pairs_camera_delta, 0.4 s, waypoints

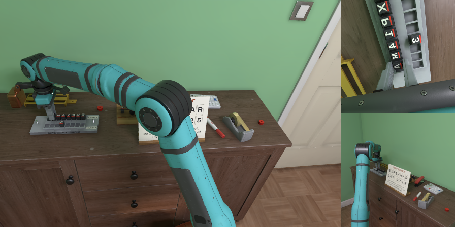R -494 6 1012, -6 78 62, 14 63 -77, 21. Camera 745, 9 -76 -64

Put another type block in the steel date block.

position x=+0 y=+5 z=+2 rotation rx=+1.4 ry=-1.1 rz=+1.5 grip=-21
